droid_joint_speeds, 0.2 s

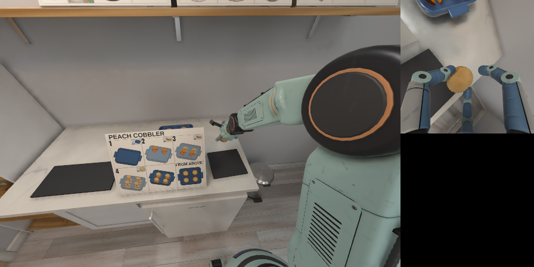R joints -3 15 118 0 5 58, 562 27 149, 60 3 -80, 47 -83 32, 50, tips 0 -34 147, 28 16 146, -28 17 147. Torso joints 309. Base. Camera 52 202 656, 72 -7 -69, -9 -100 0

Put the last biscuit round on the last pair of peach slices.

[-0.26, 0.40, -0.83, -0.02, 0.52, -0.01, 0.66, 0.000, 0.000, 0.000, 0.000, 0.000, 0.000, 0.000, 0.000, 0.000, 0.000, 0.000, 0.000, 0.00]
